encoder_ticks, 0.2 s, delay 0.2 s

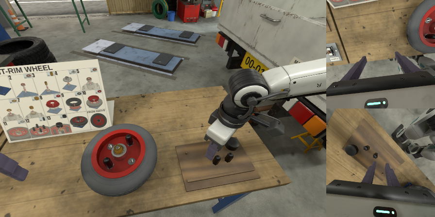R joints 114 52 -125 129 -87 68 37, 345 -212 926, 0 1 -100, -58 82 1, 33. L joints 115 85 -108 127 97 -95 43, 329 360 1002, 0 -1 -100, 1 -100 1, 104. Torso joints 394. Base. Camera 149 -13 1364, 68 -11 -72, -16 -99 0
3347,2637,625,3514,1053,2826,2466,33,3361,3014,825,3496,3148,971,2536,104,394,0,0,2048

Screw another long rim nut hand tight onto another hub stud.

3321,2720,634,3517,1018,2860,2301,33,3361,3013,825,3496,3148,971,2536,104,395,0,0,2048
